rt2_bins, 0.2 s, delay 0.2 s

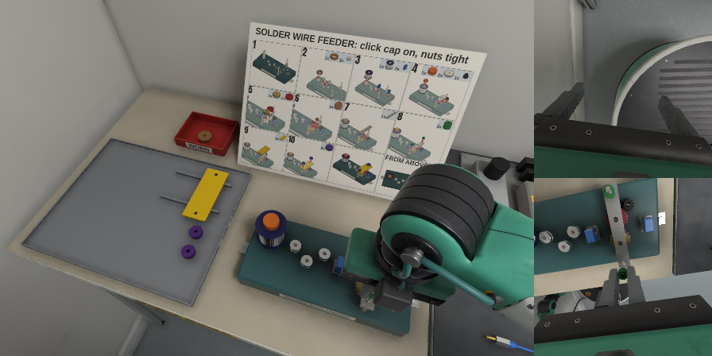R 422 -288 985, 0 0 -100, -10 -99 0, 13. L 185 246 433, 16 -1 -99, -20 -98 -2, 110. Camera 262 -185 1434, 58 16 -80, 22 -97 -3

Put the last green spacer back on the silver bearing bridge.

0 128 127 126 128 128 128 255 128 128 128 128 128 128 0
